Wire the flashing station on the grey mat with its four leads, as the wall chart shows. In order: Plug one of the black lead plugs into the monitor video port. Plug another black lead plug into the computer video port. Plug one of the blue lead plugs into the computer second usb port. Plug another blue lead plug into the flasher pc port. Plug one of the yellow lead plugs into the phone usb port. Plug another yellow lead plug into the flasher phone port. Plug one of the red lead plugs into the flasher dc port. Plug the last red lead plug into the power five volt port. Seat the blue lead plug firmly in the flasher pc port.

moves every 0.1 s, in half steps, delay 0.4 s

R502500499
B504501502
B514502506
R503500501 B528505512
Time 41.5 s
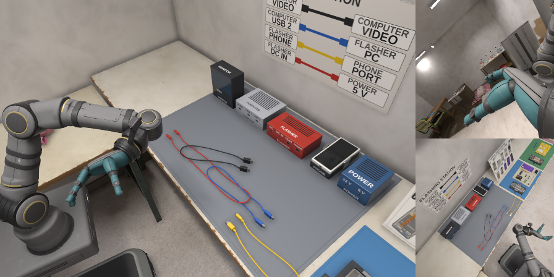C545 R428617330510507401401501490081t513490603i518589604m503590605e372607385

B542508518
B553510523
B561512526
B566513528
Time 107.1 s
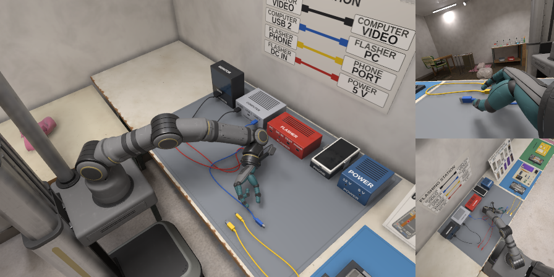C545 R512692366528553420411484458015t512520604i513559606m505536562e453639398

R508506457500494500500t501501500i500498500m500501500
R508512446500492500500t500505499i500496499
R510526445500490500500t501514496i501487496m500500498
R508538452500490500500t500501500i500499500m500500501
R505542466t501505499i501495499m500500499
R503538480t499492503i499509503m500500502
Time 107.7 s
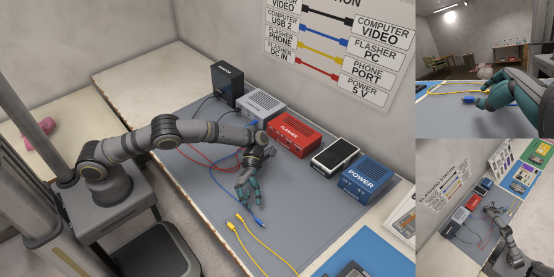C545 R512693364528554421411483457010t513523604i513555604m505536561e453639397

R501524491
R501514497500498500500
hold
Rt499497500
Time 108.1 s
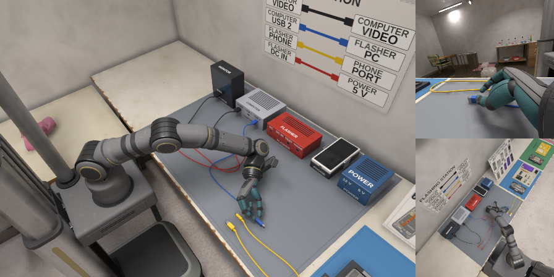C545 R514697356532554422413483453002t513528603i514550604m505536561e454640393

hold
Rt498496500
Rt498501501i500496500
Rt498503501i500494500
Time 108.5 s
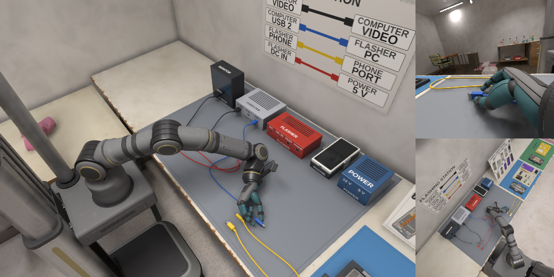C545 R514700355533554422414483452009t514525605i513556606m505536563e454641393

Ri500493499
Rt498505500i500493500
Rt498506500i500494500
R499502498t498507499i501495500
Rt498503499i501495499
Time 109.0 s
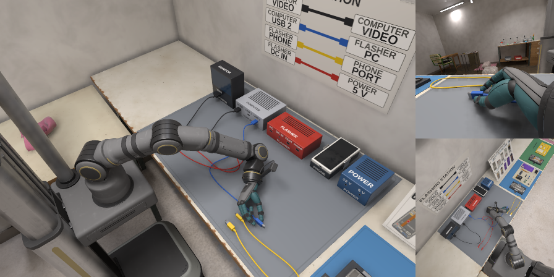C545 R514700355534554422414483451006t514526605i513552606m505536563e454641393

Rt498507497i501493497m500500499
Rt499511496i502489496m500500497
Rt499514495i502489495
Ri502490496m500500497
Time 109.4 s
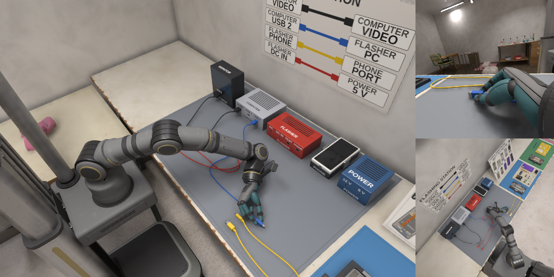C545 R514700355534554423414483451001t515528606i513548606m505536563e454641393

Rt499513496m500500497
hold
Ri501489496m500500497
hold
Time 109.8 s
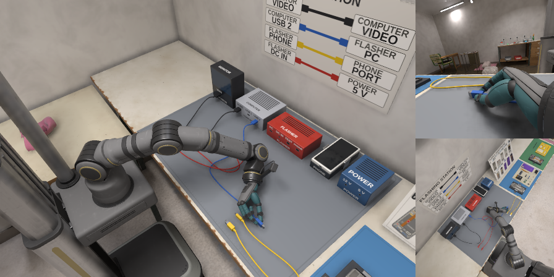C545 R514700355533554422414483451000t515529605i514546605m505537560e454641393

hold
R498472507503496497500t499514495i502487495m500500498
R498444518509488490500i502486495m500500498
R496422536520470480500t500513496i502488496m500500498
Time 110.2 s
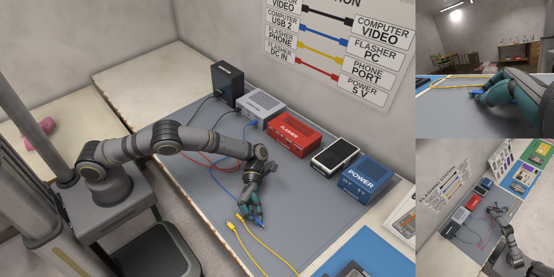C545 R514700355533554422414483452000t515530605i513546605m505537557e454641393

R493420551533454469500t501514495i503487494m500501498
R491430569544442463500t500513496i502488495
R489442587552436462500t501514495i502487494
R490454603557434465500t501515495
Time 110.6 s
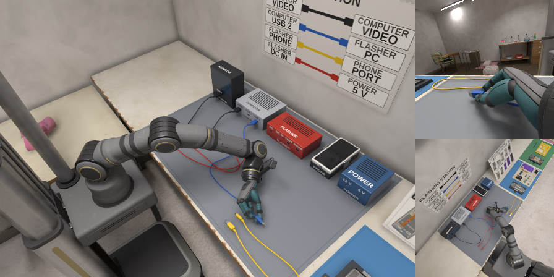C545 R514697356537555425415486449000t514530605i513546606m505537555e453638393

R492466615561432470500
R496476625563432475500
R500486630565432479500
R504496635567432485500
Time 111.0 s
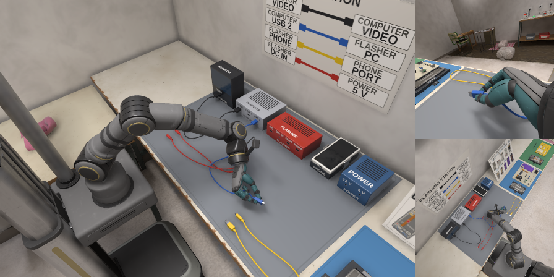C545 R514686367565559452433515427000t514530605i514546605m505538553e440617391

R507504638568432488500
R511512636570430494500
R516520634570430498500
R522526626569430503500e540536403
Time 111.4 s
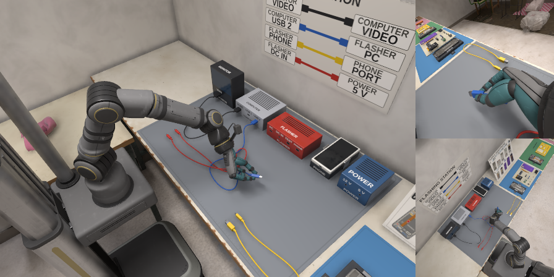C545 R514683387583556497465548419000t514530605i514546605m505538553e423604390

R529528617568432505500e571578354
R534528602570432511500e592630316
R540524588569436514500e597676314
R543522567560446513500e587682356
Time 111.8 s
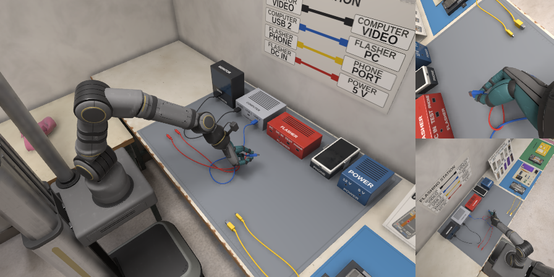C545 R515685409577546544493575434000t514530605i514546605m505538553e417601388

R541524549546460509500
R529522528528476507500
R516516515t502515495
R506508506507494502500t502513496i502489496
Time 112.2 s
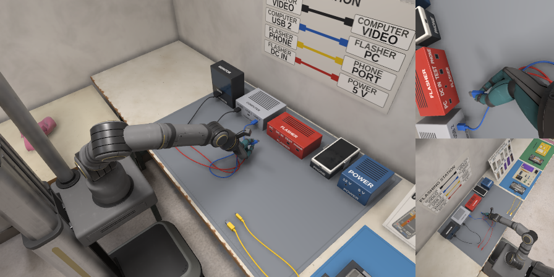C545 R519690427553529580505593463000t514530605i514546605m505538553e428615367

Rt502508497i501493498
Rt502507497i501494498
Rt501507498m500500501
hold
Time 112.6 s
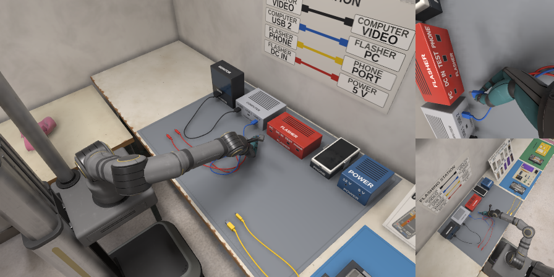C545 R523692432540517590506598479000t514530605i514546605m505538553e437634356

hold
R515504512506500506500t500509497i501492497
R530508523510500511500t500510497i501491497e531548510
R540512535516498515500m500500499
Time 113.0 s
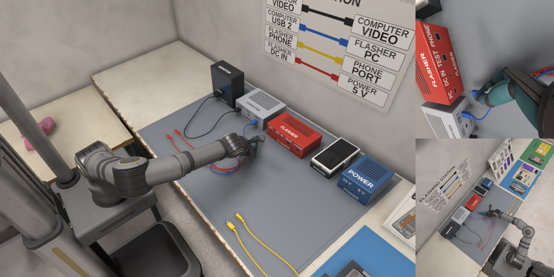C545 R523692432540516590506598480000t515530605i513547606m505538553e437636355

R543514536516498515500
R537510531t500511496i502489496
R530508523507500508500t500513495i502487495
R519504517t501515495i503485494
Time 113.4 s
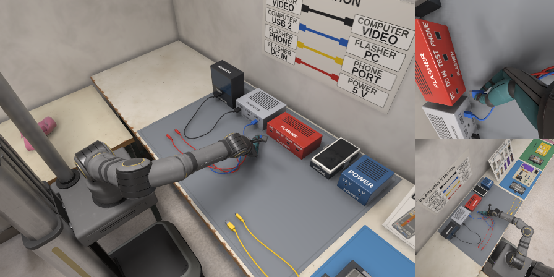C545 R525693434539515591503598483000t515530605i513547606m505538554e439638356

Rt501512496i503487495
Rt500508497i501490496
hold
hold
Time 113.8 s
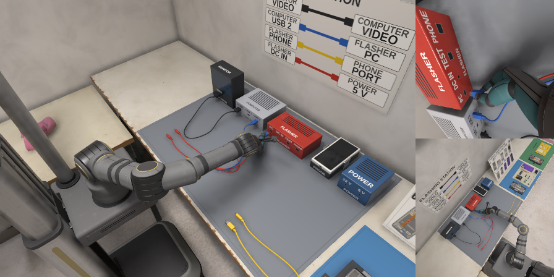C545 R531694438538511592497599489000t515531604i513547606m505538553e445647359

Rt501510497i502492497
hold
hold
R504496501497498499500
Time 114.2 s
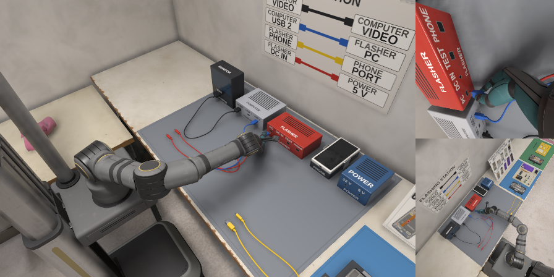C545 R531695439538511592497599489000t515530605i513546605m505538553e446648361

R509496501497496497500
R511496502
R508498506497498499500
R506500504
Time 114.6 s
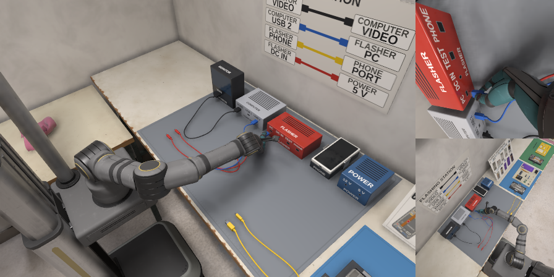C545 R532695439538511592497599489000t515530605i514547605m505538553e446647361

R504502505
R502502506501500502500
R500504506
R502502506
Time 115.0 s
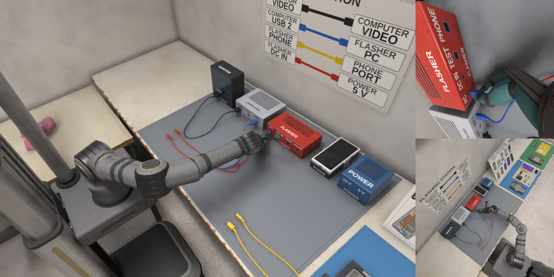C545 R533694440536512592498599488000t515530605i514547605m505538553e447648362

R503500503503500501500
R506498504
R506498504t502511496i501489496
Rt502513496i501487495
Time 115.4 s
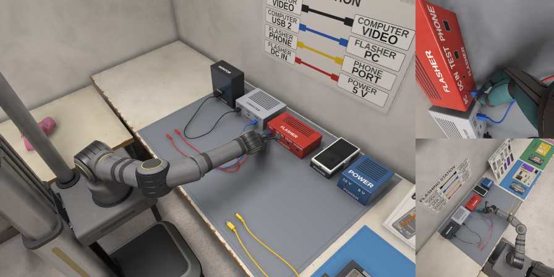C545 R533695440536512592497599488000t515530605i514547605m505538553e447648363

Rt503515495i502485494
Rt503516494i503483493
R505500502t504518493i504481492
Ri503480491
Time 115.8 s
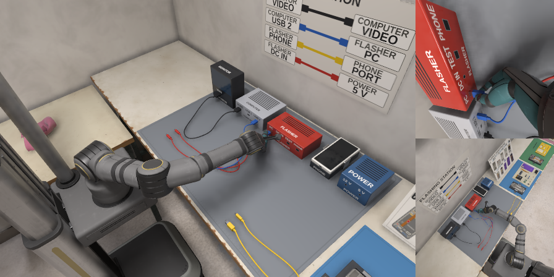C545 R533695440536512592497599489000t514530604i514547605m505538553e448649363

hold
Ri504481492
hold
hold
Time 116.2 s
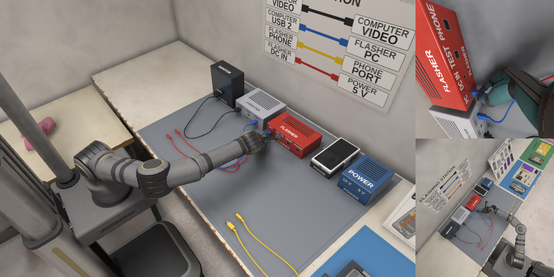C545 R533695440536512592497599489000t514531604i514547606m505538553e448649363

R501500504
R499498504
R498500505
R499502504
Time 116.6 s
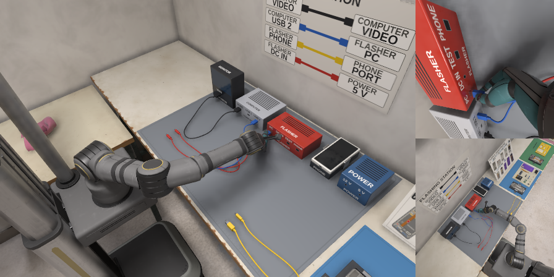C545 R533695440536512593497599489000t514531604i513546606m505538553e448649363

hold
R503504501
hold
R504500499
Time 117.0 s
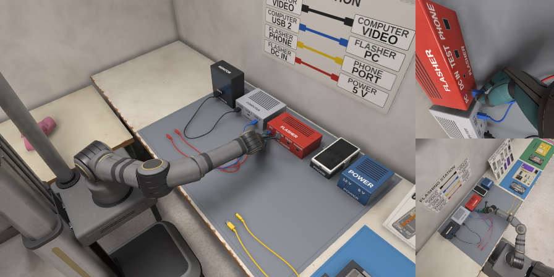C545 R533694441536512592497599489000t515531604i513546606m505538553e447649363

R506498498
R508496497
R508498497
hold
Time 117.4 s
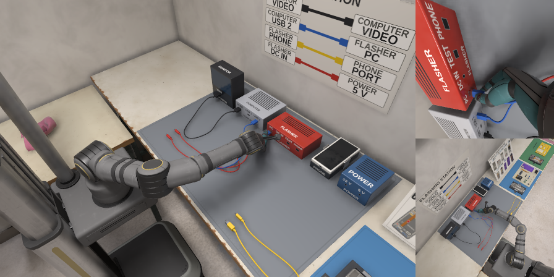C545 R533695441536512592497599489000t515531605i513546606m505538553e447649363

R507502502
R506504506
R507502508
R506500511
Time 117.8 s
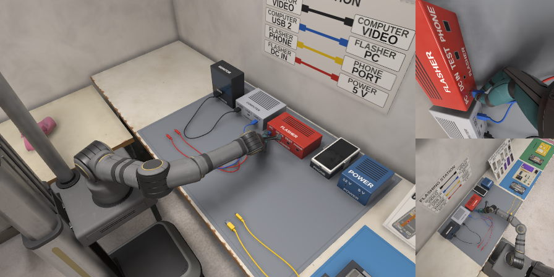C545 R533694440536512593497599489000t515531604i513546606m505538553e448649363

R508498510
R507498508
hold
R508498506500500500500
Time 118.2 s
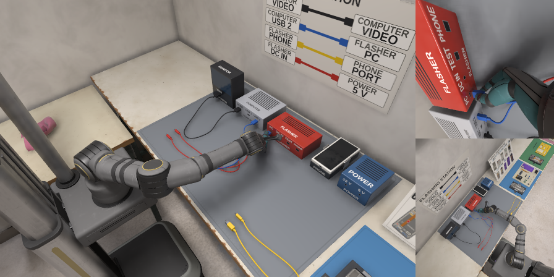C545 R534695440536512593497599489000t515531604i513546606m505538553e448649363

hold
hold
hold
R502500499
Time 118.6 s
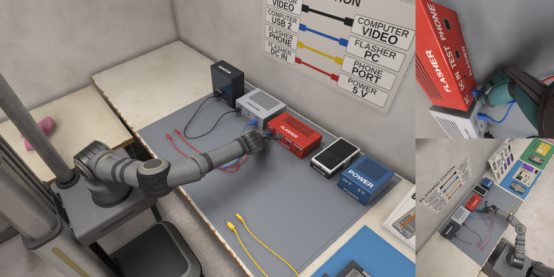C545 R533695441536512593497599489000t514531604i513546606m505538553e448649363

R499500496500498500500
R498500494499486496500
R498500494497476492500
R499502496497476492500
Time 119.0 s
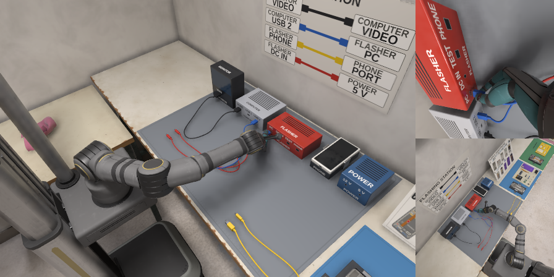C545 R533694441536512593497599488000t514531604i513546606m505538553e448649363

R499500496500482494500t501516494i503484493
R499500498t499510497i502489496
Rt498508498i501491497
hold
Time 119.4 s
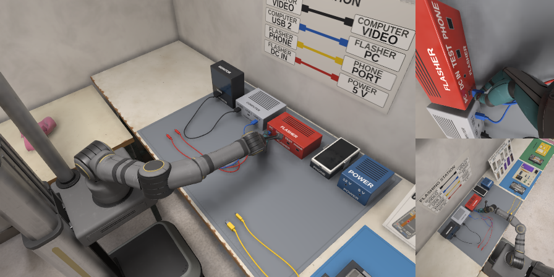C545 R533694440532512594499599488000t517531605i513546606m505538553e448650363

Rt499509497
hold
hold
R501500502496498495500
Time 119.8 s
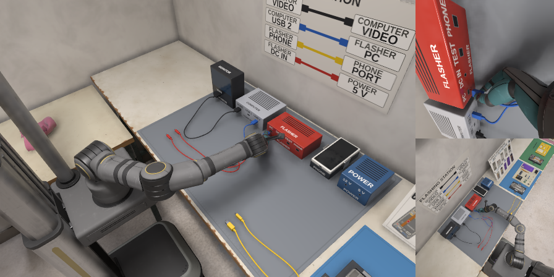C545 R533695440524511596502599488000t517530605i513546606m505538553e449652363

R501500502495498491500
R501500504
R501500504498498494500
R501500504
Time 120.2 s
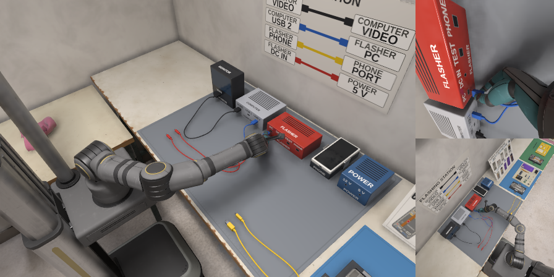C545 R533695440524511596502599488000t516530605i513547606m505538553e449652363

R502500506
R503500503
hold
R504500501
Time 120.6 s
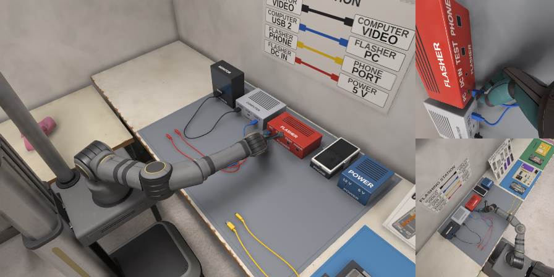C545 R533695440524512596506599486000t516530605i513547606m505538553e448652363

R503500503
R504498505
R505498507t499509497i502489496
Rt499511496i502487494
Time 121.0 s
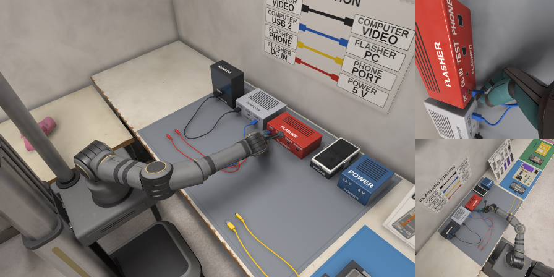C545 R533695440523512596506599486000t516530605i513547606m505538553e449652364

Rt500513496i503485494
Rt501516494i503484493
Rt502518493i503483492
Rt502519493i502481491
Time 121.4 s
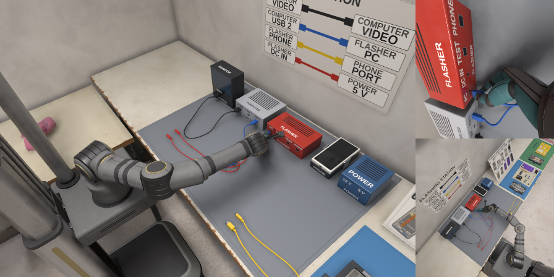C545 R534695440523512596506599486000t515530605i513546606m505538553e449652364

hold
hold
R499500503
R494500500500502500500
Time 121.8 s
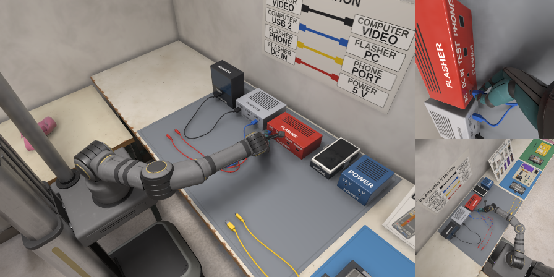C545 R534695440523512596506599486000t514530605i515546605m505538553e449652364

R491500499500510500500
R491500499500518500500
R493500498500518500500t502514495i502487494
R495500498t502509497i501491497
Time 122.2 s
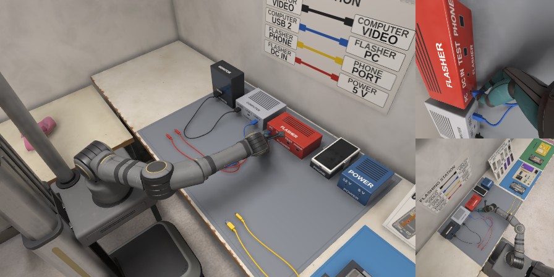C545 R534695440523512596506599486000t514530605i514546605m505538553e449652364

hold
Rt501509497
hold
hold
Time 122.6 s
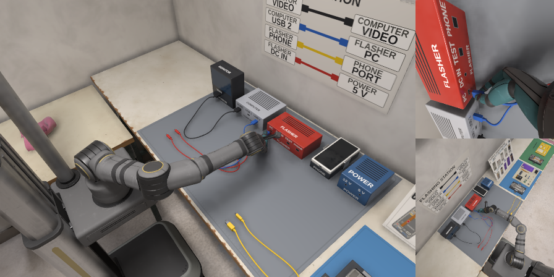C545 R533695440530512595506599486000t515530605i514546605m505538553e447650362

hold
R502498499504500501500
R506498500506500500500
hold
R505498502504500501500
hold
